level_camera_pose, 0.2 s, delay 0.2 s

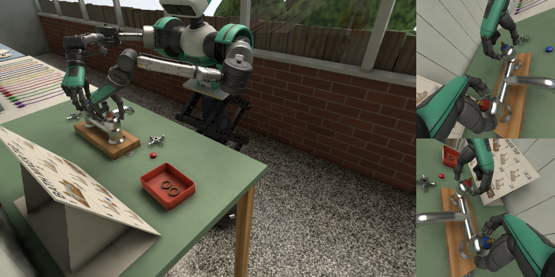R -482 407 858, -2 100 2, 7 3 -100, 55, tips 15 11 124, 24 80 125, 6 81 125, -10 43 56, -22 42 51. L -350 405 742, -1 100 2, 100 1 7, 54, tips 15 -10 124, 25 -79 125, 6 -80 125, -10 -43 56, -22 -42 51. Base. Camera 1380, -2 56 83, 100 4 0
R379602464498600502507503400055t500500500i500500500m500500500r500500500l500500500 L412601435499600502600501507054t500500500i500500500m500500500r500500500l500500500 B500500500

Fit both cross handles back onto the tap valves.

R380588464498600502507503400059t500499500i500503500m500503500r500498508l501498505 L412588436499600502600501507060t500501500i499495500m500496500r500502506l500502506
